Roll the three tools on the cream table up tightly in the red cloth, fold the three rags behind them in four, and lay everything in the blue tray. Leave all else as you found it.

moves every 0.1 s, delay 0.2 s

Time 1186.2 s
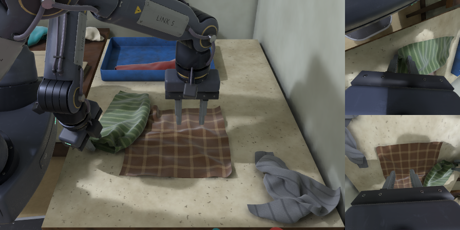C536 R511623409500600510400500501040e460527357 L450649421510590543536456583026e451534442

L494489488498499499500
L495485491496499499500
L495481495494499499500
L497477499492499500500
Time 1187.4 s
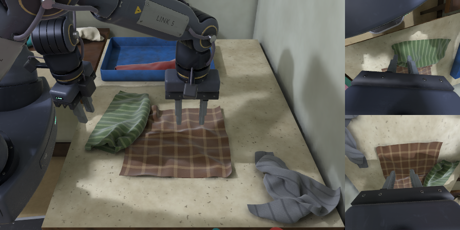C536 R511624409500600510400500500040e460527357 L449627426510598516531481593026e433516475

L500494506
L500497502499500500500
hold
hold
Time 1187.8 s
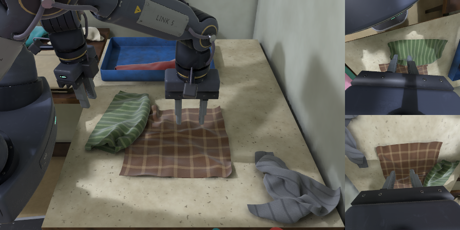C536 R511623409500600510400500501040e460527357 L449624430510599510530487595026e428514482

hold
L500499504500500500540
L502499510500499500540
L504499520499498500540
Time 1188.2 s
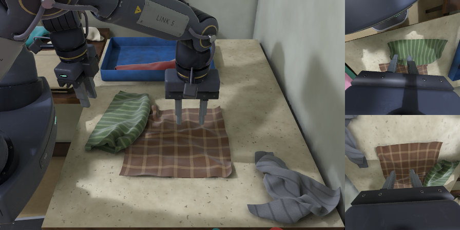C536 R511623409500600510400500500040e460527357 L450623431510599510530488595026e427514482

L506499529499497500540
L508498537499496500540
L509498541499496500529
L510498543498496500500
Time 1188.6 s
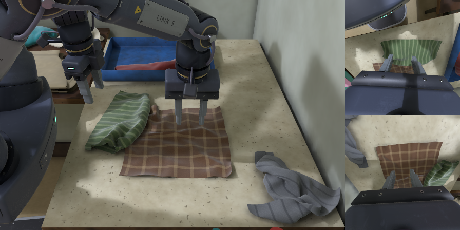C536 R511623409500600510400500500040e460527357 L453623444510599508525489596073e420513489

L510499544498496500500
L510498543498496499500
L510498542499496499500
L512498543499495499500
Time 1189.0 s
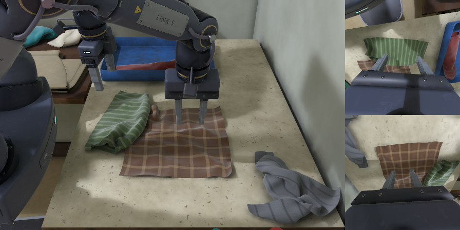C536 R511623410500600510400500501040e460527357 L457623459509599506521492598080e409512496

L513499543499495500500
L515499545499494500500
L517500545498493500500
L518500544498492500500
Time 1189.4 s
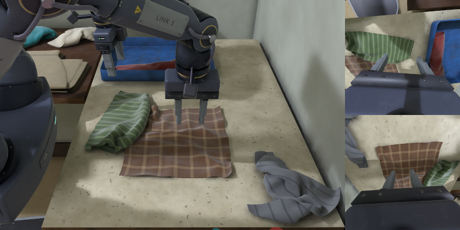C536 R511623409500600510400500501040e460527357 L463622477509599504513494599080e403512499

L520501546498491500500
L520501545498491501500
L520501544498492500500e512511516
L518500540498493500500
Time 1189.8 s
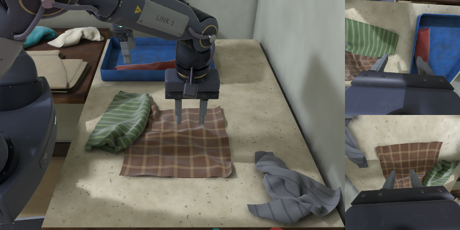C536 R511623410500600510400500501040e460527357 L472623498508600501500499600080e406515503

L515500534499493500500
L511500524499495500500
L507500515500497500500
L503500507
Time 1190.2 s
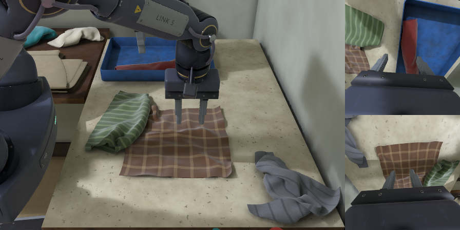C536 R511623410500600510400500501040e460527357 L478623510507600500492501600080e410518508

hold
hold
hold
hold
hold
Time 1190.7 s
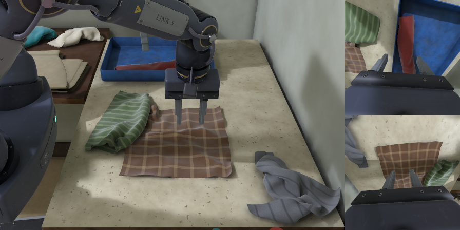C536 R511623410500600510400500501040e460527357 L479624512507600500491500600080e411519509

L499498498
hold
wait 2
L504500501500498500508
L509502504500497500500
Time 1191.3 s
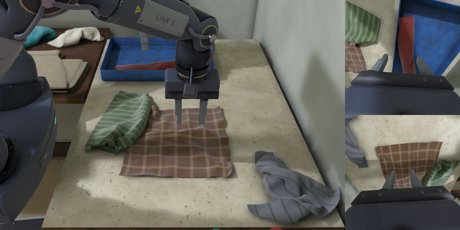C536 R511623410500600510400500501040e460527357 L479623512507600500491500600080e411519509

L518504508499496500500
L526506512499494499500
L535508516499492499500
L539510518500491500500
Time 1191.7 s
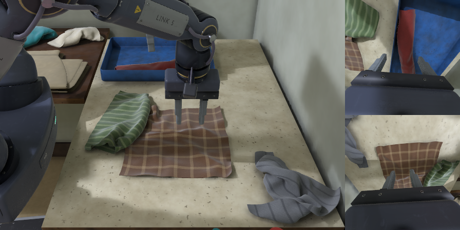C536 R511623410500600510400500501040e460527357 L486625515508600500485502599088e417522511

L538513517500491500500
L534515515500492499500
L525518511500494499500
L517519508500495499500
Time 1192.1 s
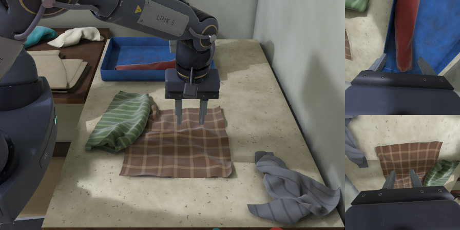C536 R511624410500600510400500501040e460527357 L502630522508600500473502596088e430532514

L509517504
L504511502
L501505500
hold
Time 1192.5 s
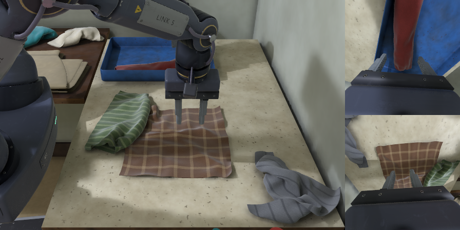C536 R511623410500600510400500501040e460527357 L507638524508600500469503595088e436538516

hold
hold
L499499502500500500493
L499499506
L500500511500499501500
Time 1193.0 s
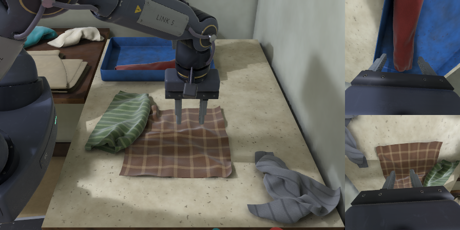C536 R511623410500600510400500501040e460527357 L507638525508600500469503595088e436538516

L500500516500499501504
L500500521500500501504
L500500524500500500504
L501502523500500501500
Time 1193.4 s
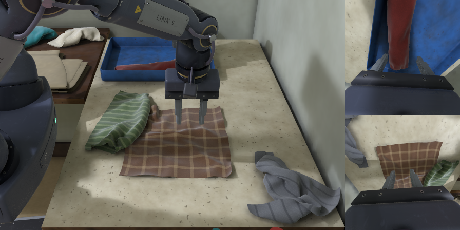C536 R511623410500600510400500501040e460527357 L507638533507600500469502595081e436541518

L501504520500500501504
L501507515
L501511510501499501493
L501514504
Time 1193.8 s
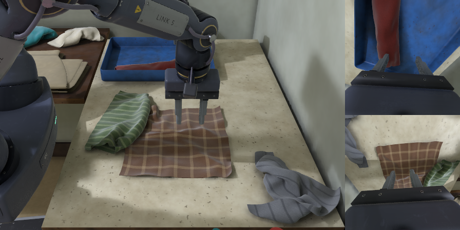C536 R511623410500600510400500501040e460527357 L508640540506600499469502595075e438545520

L501515501500500501500e506514504
L500514500500500501493e505513504
L500513499500500501500
L500510499500500501493
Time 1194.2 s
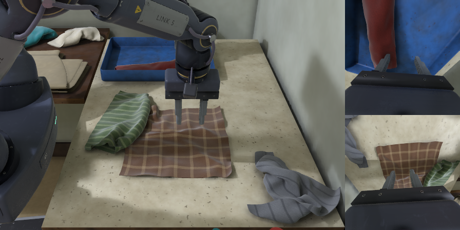C536 R511624410500600510400500501040e460527357 L509647541504600499468502595061e440550522

L500509498
L500506498500500500493
L499503499
L499500499501500500493
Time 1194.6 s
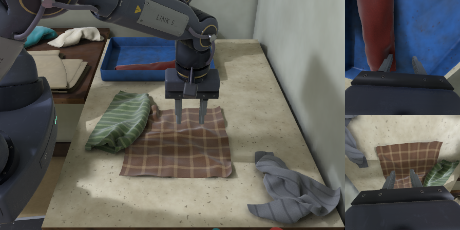C536 R511623410500600510400500501040e460527357 L509651541503600499468502595047e442553522

hold
L500499499500500500493
hold
L499499499500500500493
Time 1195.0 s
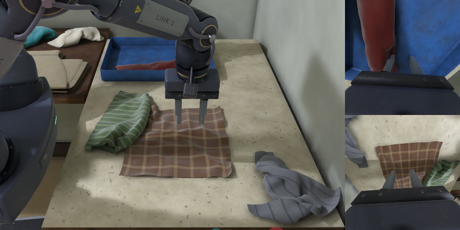C536 R511623410500600510400500501040e460527357 L509651541503600500468501595033e442553522

hold
L499498499500500500493
L500499498500501500500
L501499497500502499493
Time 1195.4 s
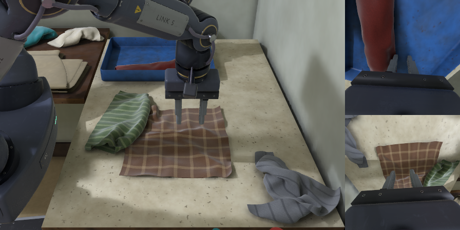C536 R511623410500600510400500501040e460527357 L509651541503600500468501595019e442553522

L501499495500502499500
L501498494500502500496
L501499493500503500500
L502499494501503500497
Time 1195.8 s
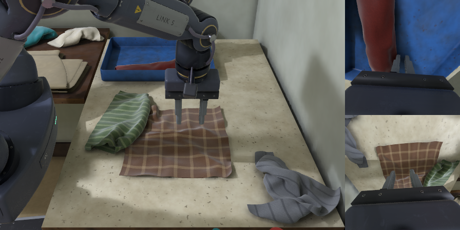C536 R511623410500600510400500501040e460527357 L510651540503600500470501596006e442553521

L501499494501503500500
L501498493500503500500
L501499493500503500500
L502499494500503500500
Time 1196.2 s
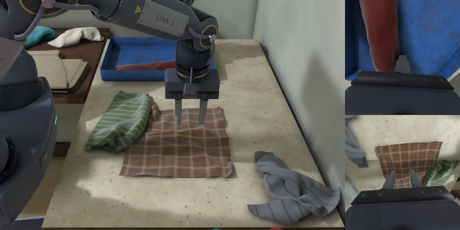C536 R511623410500600510400500501040e460527357 L510651537503600500475501597000e443552521

L501499494500503500500
L501498494500503499500
L501498493500503499500
L501499493500503500500
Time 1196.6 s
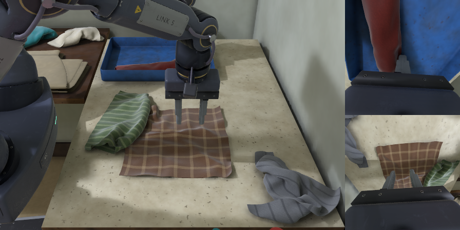C536 R511623410500600510400500501040e460527357 L511651535503600500479501598000e443552520

L501499493501503500500
L501499493501503500500
L501499493500504500500
L500499494500504500500
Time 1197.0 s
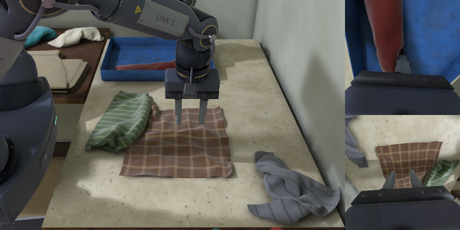C536 R511623410500600510400500501040e460527357 L512651532503600500483500599000e444551519

L500499494500503500500
L500499493500503500500
L501499493500504500500
L501499493500504500500
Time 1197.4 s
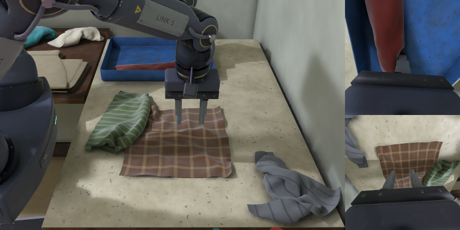C536 R511623410500600510400500501040e460527357 L512651530503600500488500599000e444551519

L500499494500503500500
L500499495500502500500
hold
hold
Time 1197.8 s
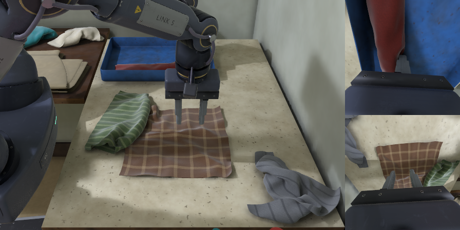C536 R511623410500600510400500501040e460527357 L513651528503600500493500600000e445551518

hold
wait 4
L498499501
L497498503500501500500
L496498504500502500500
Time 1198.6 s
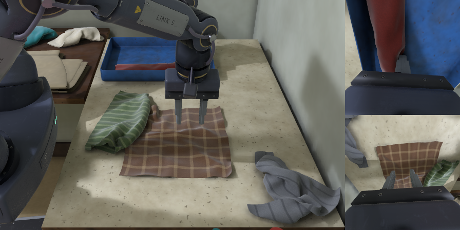C536 R511623410500600510400500501040e460527357 L513651528503600500493500600000e445551518

L495498505
L493499506501501500500
L490499505
L487499503500501500500
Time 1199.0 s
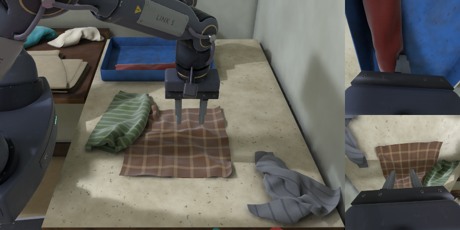C536 R511623410500600510400500501040e460527357 L512651530503600500495500600000e443551519

L486499501
L487499500
L489499500
L493499500
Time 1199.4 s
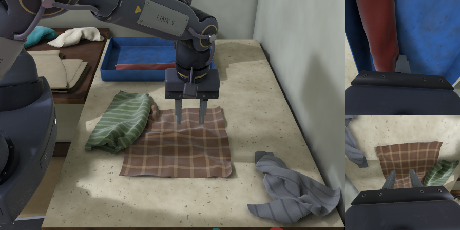C536 R511623410500600510400500501040e460527357 L506651531503600500496500600000e440548520

hold
hold
L499499499
hold
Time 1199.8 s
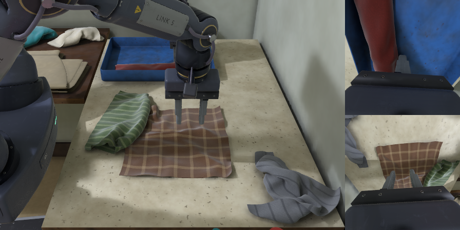C536 R511623410500600510400500501040e460527357 L505651531503600500496500600000e439547521

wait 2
L499499497
L499499495
L500499494500501499500
L500499494
L500499494500501500500
L499499493
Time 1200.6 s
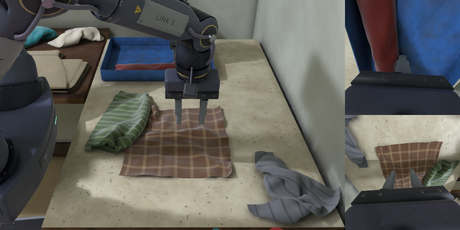C536 R511623410500600510400500501040e460527357 L505651530503600500496500600000e439547520

L499499493
L499499493500501500500
L500499493
L500500493
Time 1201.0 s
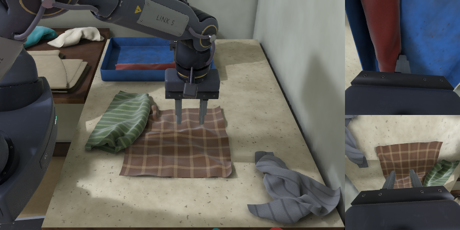C536 R511623410500600510400500501040e460527357 L505651527503600500497500600000e439546519

L500500493
L499499493500501500500
L499499494
L499499495
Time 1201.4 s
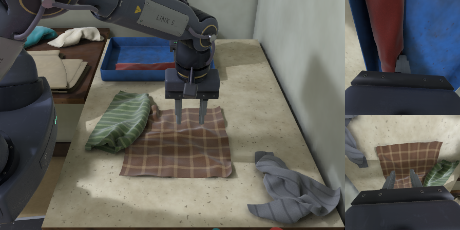C536 R511623410500600510400500501040e460527357 L505651525503600500498500600000e440546518

hold
hold
hold
hold
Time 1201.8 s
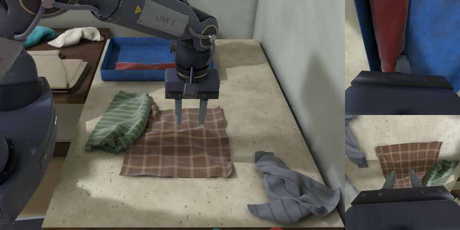C536 R511623410500600510400500501040e460527357 L505651523503600500499500600000e440545518

hold
hold
hold
hold
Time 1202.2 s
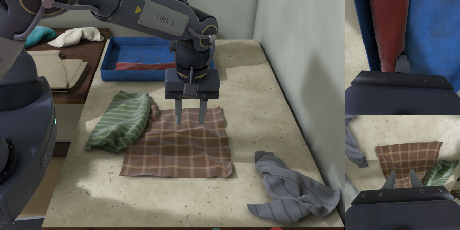C536 R511623410500600510400500501040e460527357 L505651524503600500499500600000e440545518

hold
hold
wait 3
L499499498
hold
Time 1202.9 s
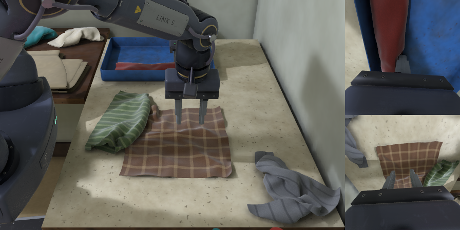C536 R511623410500600510400500501040e460527357 L505651524503600500499500600000e440545518

L500499497
L500499496
L500499495501500500500
L499499495
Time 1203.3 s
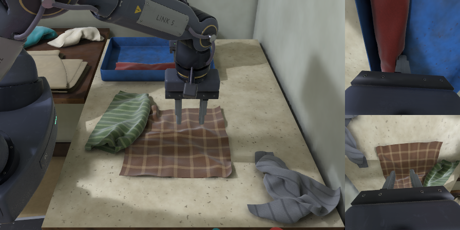C536 R511623410500600510400500501040e460527357 L505651523503600500499500600000e440545518

L499499496
hold
hold
hold
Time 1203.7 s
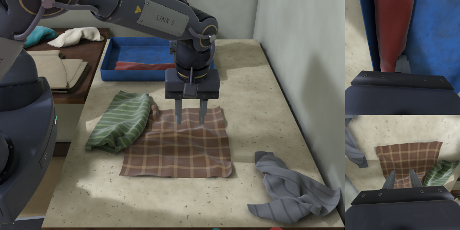C536 R511623410500600510400500501040e460527357 L505651521503600500499500600000e441545517

L499499500
L499499502
L499498505
L499497508
L498494510
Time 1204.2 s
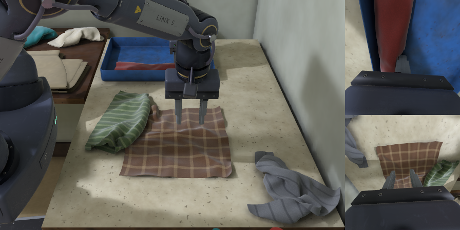C536 R511623410500600510400500501040e460527357 L505651522503600500499500600000e440545517

L497490511500501499500e493500507
L496483510500502499500
L496477507500503500500
L496473505500504500500
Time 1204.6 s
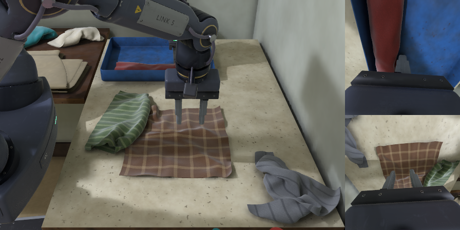C536 R511623410500600510400500500040e460527357 L504647527504600500500500600000e437544519

L497473503500504500500
L497480502
L498487501500502500500
L498494500
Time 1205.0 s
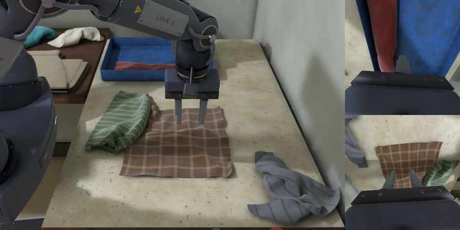C536 R511623410500600510400500501040e460527357 L503637529504600500505500600000e433539519

hold
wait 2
L498498498500501500540
L497497497499503500540
L494496495498507499540
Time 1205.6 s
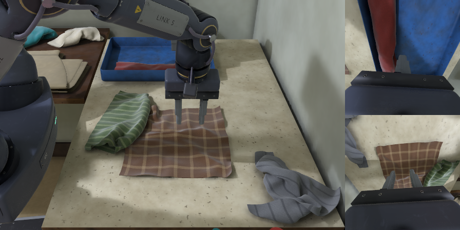C536 R511623410500600510400500501040e460527357 L502636529503600500507500600000e433539519

L491495493497510499540
L487494492496513499540
L487493491495515499540
L486493490495515498540
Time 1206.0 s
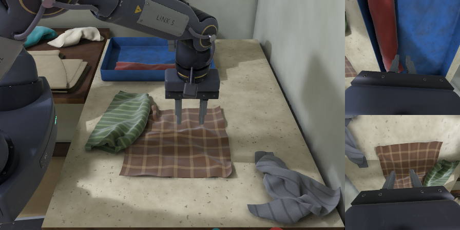C536 R511623410500600510400500500040e460527357 L499634527504600495520504598032e429537520

L486493489494515498540
L486493490495515499539
L486494490495515499500
L486494490495515498500
